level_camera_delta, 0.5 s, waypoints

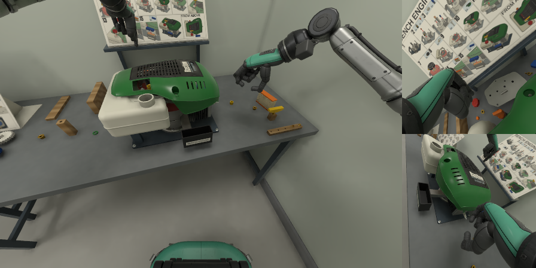R 158 247 428, -11 99 6, -86 -12 50, 14, tips 17 26 107, 17 65 108, 6 43 74, -10 41 66, -21 39 59. L -250 153 595, -12 98 18, 22 20 -96, 0, tips 21 -44 80, 17 -48 125, 6 -43 74, -10 -40 66, -22 -39 60. Base. Head 0 35. Camera 445, 0 75 66, 100 0 0

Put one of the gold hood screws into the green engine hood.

R608560500494497491492t502508497i501494497m500500499r500500499l500500500 L500500500t500501500i500500500m500500501r500500500l500500500 B500500500 E500500
